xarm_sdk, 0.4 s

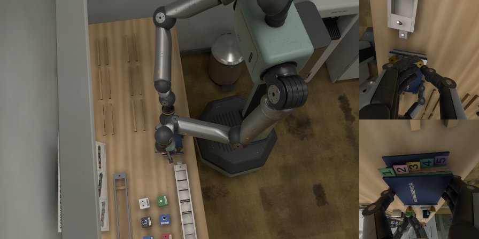R 464 93 30, 8 44 -89, -99 12 -3, 99, tips 0 -59 145, 23 55 147, 0 57 147, -23 57 146. L 507 180 83, 0 0 -100, 100 -1 0, 4, tips 0 12 145, 23 -9 147, 0 -10 146, -23 -10 147. Base. Camera 551 625 1758, -8 -32 -94, -97 26 -1
right.set_servo_cartesian([464.4, 93.0, 30.3, -178.3, 26.7, -96.0])
right.set_gripper_position(664)
right.move_thumb(0.0, -59.0, 145.2)
right.move_index(23.0, 55.0, 146.5)
right.move_middle(0.0, 57.2, 146.7)
right.move_ring(-23.0, 57.0, 146.5)
left.set_servo_cartesian([507.5, 180.4, 83.1, -179.8, 0.1, 89.4])
left.set_gripper_position(24)
left.move_thumb(0.0, 11.5, 145.3)
left.move_index(23.0, -9.2, 146.6)
left.move_middle(0.0, -9.7, 146.2)
left.move_ring(-23.0, -9.7, 146.8)
base.move(0.0, 0.0, 0.0)

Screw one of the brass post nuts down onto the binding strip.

right.set_servo_cartesian([464.7, 91.9, 26.4, -178.5, 26.4, -96.1])
right.set_gripper_position(563)
right.move_thumb(0.0, -28.0, 144.2)
right.move_index(23.0, 40.0, 147.5)
right.move_middle(0.0, 36.2, 147.7)
right.move_ring(-23.0, 36.9, 147.4)
left.set_servo_cartesian([507.7, 180.7, 70.5, -179.6, -0.3, 89.3])
left.set_gripper_position(22)
left.move_thumb(0.0, 11.5, 145.0)
left.move_index(23.0, -9.5, 146.8)
left.move_middle(0.0, -9.7, 146.7)
left.move_ring(-23.0, -10.0, 147.0)
